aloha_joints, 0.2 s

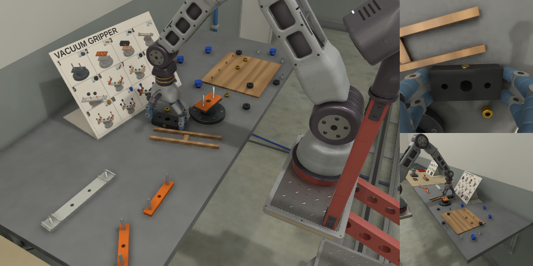R joints -5 31 111 0 38 0, 805 40 21, 0 0 -100, 100 8 0, 99, tips 18 -59 147, 18 57 147, -18 57 147, -18 -57 147. Torso joints 379. Base. Camera 270 809 750, 36 -67 -65, -88 -47 0
[-0.079, 0.534, 1.945, -0.004, 0.663, 0.004, 0.79, 0.018, -0.059, 0.147, 0.018, 0.057, 0.147, -0.018, 0.057, 0.147, -0.018, -0.057, 0.147, 0.379, 0.000, 0.000, 0.000]

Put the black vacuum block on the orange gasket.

[-0.079, 0.532, 1.944, -0.004, 0.665, 0.004, 0.77, 0.018, -0.055, 0.147, 0.018, 0.058, 0.147, -0.018, 0.056, 0.147, -0.018, -0.058, 0.147, 0.379, 0.000, 0.000, 0.000]
